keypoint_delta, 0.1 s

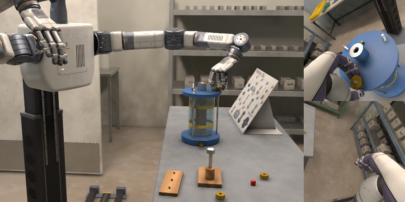R -284 127 1059, 0 100 0, 77 0 -63, 96, tips 15 -12 123, 21 106 124, 4 106 125, -13 107 122, -28 104 102. L 298 327 1662, 0 100 0, 90 0 43, 28, tips 15 -25 125, 24 -69 125, 6 -67 125, -10 -43 56, -22 -41 51. Base. Camera 577, 0 23 97, 100 0 0

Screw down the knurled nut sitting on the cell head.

R500500501500499500500499500t500500500 L500500501489500522512500480t500502500i500498500m500497500r500501500l500500501 B500500500
